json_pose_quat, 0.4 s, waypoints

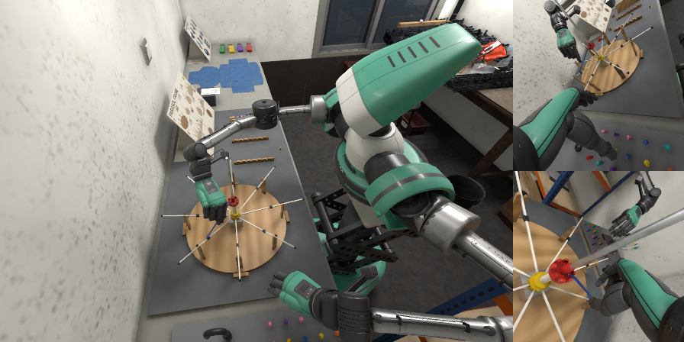R 579 78 160, 18 25 -95, -55 82 11, 12, tips 15 27 125, 15 66 125, 6 44 74, -9 40 66, -21 39 60. L 379 349 177, 0 1 -100, -57 82 1, 96, tips 15 12 123, 21 -106 124, 4 -106 125, -12 -107 122, -28 -104 102. Base. Camera 494 516 826, -8 -68 -73, -99 14 -2
{"right": {"position": [0.579, 0.078, 0.160], "rotation": [0.125, -0.280, 0.947, 0.096], "gripper": 0.012, "thumb": [0.015, 0.027, 0.125], "index": [0.015, 0.066, 0.125], "middle": [0.006, 0.044, 0.074], "ring": [-0.009, 0.040, 0.066], "little": [-0.021, 0.039, 0.060]}, "left": {"position": [0.379, 0.349, 0.177], "rotation": [0.001, -0.298, 0.954, 0.003], "gripper": 0.096, "thumb": [0.015, 0.012, 0.123], "index": [0.021, -0.106, 0.124], "middle": [0.004, -0.106, 0.125], "ring": [-0.012, -0.107, 0.122], "little": [-0.028, -0.104, 0.102]}, "base": [0.000, 0.000, 0.000]}

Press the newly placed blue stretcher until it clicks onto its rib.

{"right": {"position": [0.611, 0.084, 0.179], "rotation": [-0.017, -0.099, 0.991, 0.093], "gripper": 0.015, "thumb": [0.015, 0.025, 0.124], "index": [0.015, 0.067, 0.125], "middle": [0.006, 0.044, 0.073]}}
